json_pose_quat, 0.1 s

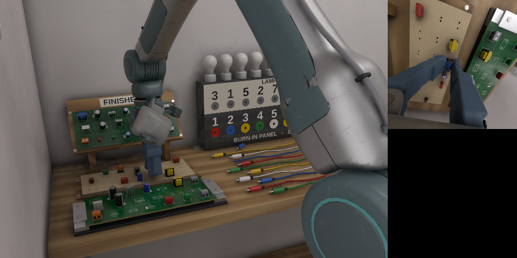R 577 -57 38, -6 2 -100, -94 34 7, 15. Base. Camera -98 347 398, 75 -58 -32, -62 -78 -3
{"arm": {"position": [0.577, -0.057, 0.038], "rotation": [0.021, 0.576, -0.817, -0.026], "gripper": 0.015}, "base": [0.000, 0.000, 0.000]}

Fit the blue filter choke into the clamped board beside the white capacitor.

{"arm": {"position": [0.574, -0.037, 0.058], "gripper": 0.009}}
